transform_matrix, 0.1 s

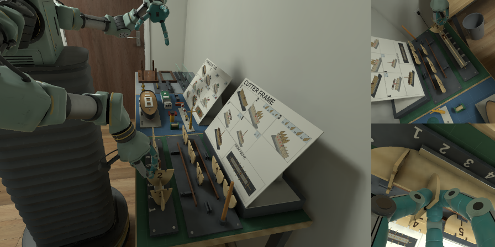R 338 -431 921, 38 -7 -92, 17 98 0, 0, tips 0 -9 146, 5 4 145, -4 5 145. L 477 28 1272, -23 -83 -50, -96 28 -3, 142, tips 0 82 147, 71 -41 147, -71 -41 147. Base. Camera 249 -878 1367, 34 79 -51, 93 -36 7
right matrix: -0.907 0.174 0.384 0.338 0.161 0.985 -0.066 -0.431 -0.390 0.002 -0.921 0.921; gripper: 0.000; thumb: 0.000 -0.009 0.146; index: 0.005 0.004 0.145; middle: -0.004 0.005 0.145
left matrix: -0.164 -0.959 -0.231 0.477 -0.477 0.282 -0.832 0.028 0.863 -0.027 -0.504 1.272; gripper: 0.142; thumb: 0.000 0.082 0.147; index: 0.071 -0.041 0.147; middle: -0.071 -0.041 0.147
base: 0.000 0.000 0.000

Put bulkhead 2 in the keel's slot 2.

right matrix: -0.907 0.174 0.384 0.338 0.161 0.985 -0.067 -0.430 -0.390 0.001 -0.921 0.912; gripper: 0.038; thumb: 0.000 0.019 0.126; index: -0.025 -0.015 0.115; middle: 0.028 -0.016 0.113
